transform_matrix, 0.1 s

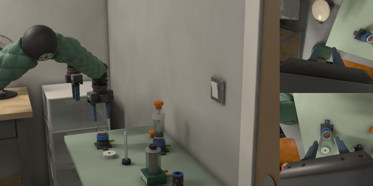R 730 -203 138, 0 0 -100, 98 17 0, 57. L 679 21 183, 0 0 -100, 0 -100 0, 38. Camera 155 -1963 724, 39 89 -25, 91 -40 -2
right matrix: -0.174 0.985 0.000 0.730 0.985 0.174 -0.004 -0.203 -0.004 -0.001 -1.000 0.138; gripper: 0.057
left matrix: 1.000 0.000 0.000 0.679 0.000 -1.000 -0.003 0.021 0.000 0.003 -1.000 0.183; gripper: 0.038

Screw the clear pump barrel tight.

right matrix: -0.601 0.799 0.001 0.731 0.799 0.601 -0.002 -0.206 -0.002 -0.001 -1.000 0.137
left matrix: 1.000 0.000 -0.001 0.680 0.000 -1.000 -0.001 0.019 -0.001 0.001 -1.000 0.183
